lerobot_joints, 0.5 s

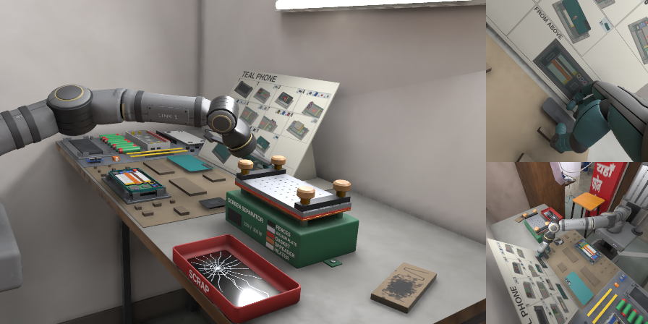R joints -13 70 -70 52 87 58 -43, 687 -119 8, 0 0 -100, 100 0 0, 15, tips 14 20 91, 14 59 92, 5 36 62. Torso joints 399. Base. Camera 98 -946 353, 53 80 -26, 84 -54 4
{"j1.pos": -12.5, "j2.pos": 70.5, "j3.pos": -70.1, "j4.pos": 52.0, "j5.pos": 86.6, "j6.pos": 58.3, "j7.pos": -42.7, "grip.pos": 19, "thumb_x.pos": 13.8, "thumb_y.pos": 19.8, "thumb_z.pos": 90.9, "index_x.pos": 14.4, "index_y.pos": 58.6, "index_z.pos": 91.8, "middle_x.pos": 5.5, "middle_y.pos": 36.4, "middle_z.pos": 62.5, "t1.pos": 399.1, "forward.pos": 0.0, "left.pos": 0.0, "turn_left.pos": 0.0}

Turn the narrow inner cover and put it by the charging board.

{"j1.pos": -12.8, "j2.pos": 70.7, "j3.pos": -69.7, "j4.pos": 52.8, "j5.pos": 87.0, "j6.pos": 57.3, "j7.pos": -43.7, "grip.pos": 13, "thumb_x.pos": 14.3, "thumb_y.pos": 23.8, "thumb_z.pos": 90.9, "index_x.pos": 14.4, "index_y.pos": 55.3, "index_z.pos": 91.8, "middle_x.pos": 5.5, "middle_y.pos": 36.4, "middle_z.pos": 62.6, "t1.pos": 399.0, "forward.pos": 0.0, "left.pos": -0.1, "turn_left.pos": 0.0}
